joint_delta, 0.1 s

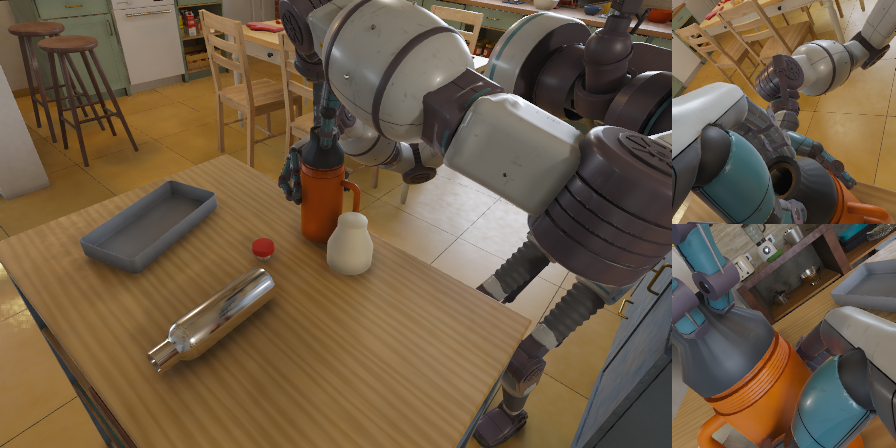R joints 33 35 9 128 77 -63 49, 612 -191 113, 3 92 -40, 100 -4 -1, 88, tips 22 7 154, 29 118 157, 6 112 155. L joints 127 18 -80 94 118 -72 -36, 612 -184 246, 0 2 -100, 37 93 2, 43, tips 22 -26 153, 34 -88 154, 9 -91 154. Torso joints 383. Base. Camera 922 501 581, -36 -72 -60, -91 41 5

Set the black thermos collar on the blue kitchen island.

R504501501502500498504485t503538496i500489502m500486499 L549542452578405613754485t503464490i498518496m499520494 T496
